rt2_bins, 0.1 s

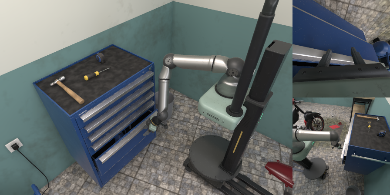R 429 365 179, 45 36 -82, -62 79 1, 55. Base. Camera -278 1021 1374, 53 -52 -67, -73 -68 -5

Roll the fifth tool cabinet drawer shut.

0 135 128 128 128 128 128 126 128 128 128
